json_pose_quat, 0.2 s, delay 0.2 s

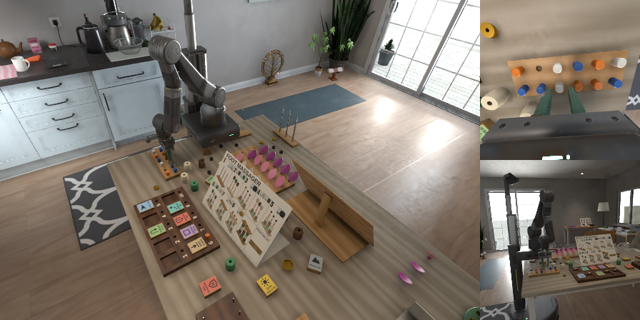R 127 -321 67, 0 0 -100, -100 -2 0, 32. Base. Camera 1301 -629 1042, -63 42 -65, 53 84 3
{"arm": {"position": [0.127, -0.321, 0.067], "rotation": [0.001, -0.716, 0.699, 0.002], "gripper": 0.032}, "base": [0.000, 0.000, 0.000]}

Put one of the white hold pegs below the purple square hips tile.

{"arm": {"position": [0.128, -0.321, 0.061]}}
